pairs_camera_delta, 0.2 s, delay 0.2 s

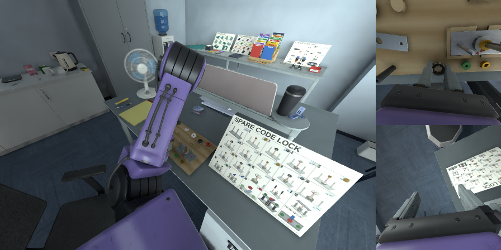R 433 117 118, 0 74 67, -56 -55 62, 94. L -115 121 744, 0 74 67, 53 57 -63, 30. Base. Head 56 42. Camera 627, 0 -74 -67

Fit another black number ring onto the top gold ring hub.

R: position x=+1 y=+1 z=-1 rotation rx=+0.1 ry=+0.0 rz=+0.0 | L: position x=+50 y=-48 z=-62 rotation rx=-0.2 ry=+8.7 rz=+7.8 grip=-10 | base forward=+0 left=+0 turn_left=+0.0
